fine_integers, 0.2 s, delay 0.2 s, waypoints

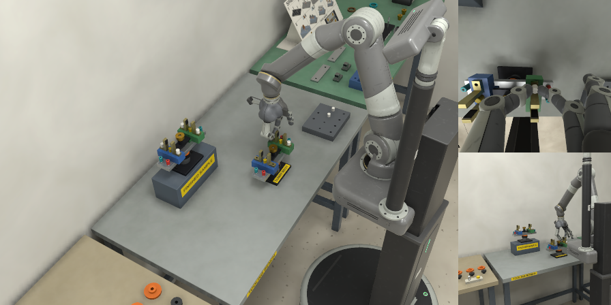R 500 27 144, 1 -5 -100, 12 -99 5, 7, tips 0 -15 175, 30 100 174, 0 15 177, -30 94 176. Base. Camera -394 1237 1494, 49 -53 -69, -77 -64 -6
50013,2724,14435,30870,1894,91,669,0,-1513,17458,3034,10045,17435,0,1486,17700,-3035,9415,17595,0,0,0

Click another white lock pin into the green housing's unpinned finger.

50007,2659,13050,30875,2014,40,0,0,1008,16195,3034,10009,17454,0,-2536,15318,-3034,9426,17587,-17,0,-14
